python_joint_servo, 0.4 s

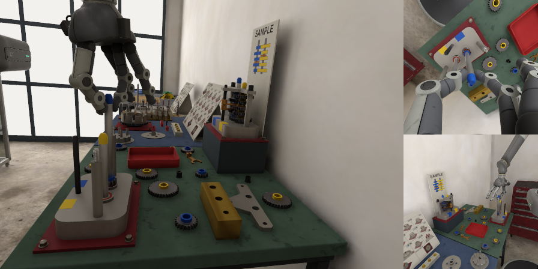R joints 69 14 35 137 -16 35 -78, 363 -192 229, 6 5 -100, 75 65 8, 9, tips 0 -17 175, 30 94 176, 0 15 177, -30 99 175. Torso joints 886. Base. Camera 356 -711 300, 37 89 -25, 93 -37 8
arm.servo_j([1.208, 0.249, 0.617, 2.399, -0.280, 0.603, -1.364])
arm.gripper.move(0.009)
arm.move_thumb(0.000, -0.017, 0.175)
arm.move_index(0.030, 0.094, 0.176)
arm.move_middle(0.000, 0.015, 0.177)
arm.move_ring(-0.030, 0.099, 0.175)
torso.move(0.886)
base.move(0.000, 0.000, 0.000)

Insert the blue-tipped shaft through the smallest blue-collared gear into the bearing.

arm.servo_j([1.196, 0.265, 0.604, 2.405, -0.292, 0.578, -1.342])
arm.gripper.move(0.000)
arm.move_thumb(0.000, 0.004, 0.165)
arm.move_middle(0.000, -0.019, 0.159)
